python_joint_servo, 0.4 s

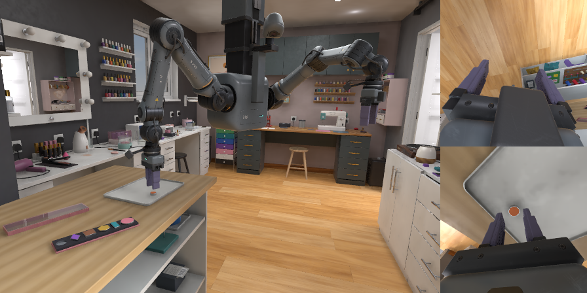R joints -10 135 -99 137 16 0 -2, -12 -528 49, 0 0 -100, -100 9 0, 37. L joints 128 -6 -133 57 -74 56 145, 592 49 311, 0 0 -100, 0 -100 0, 94. Torso joints 558. Base. Camera 865 -1084 401, -67 72 -19, 73 68 2
right.servo_j([-0.171, 2.361, -1.736, 2.388, 0.282, 0.001, -0.029])
right.gripper.move(0.037)
left.servo_j([2.234, -0.099, -2.318, 0.991, -1.298, 0.979, 2.535])
left.gripper.move(0.094)
torso.move(0.558)
base.move(0.000, 0.000, 0.000)

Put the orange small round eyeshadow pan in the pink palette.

right.servo_j([-0.157, 2.262, -1.724, 2.346, 0.272, -0.061, -0.026])
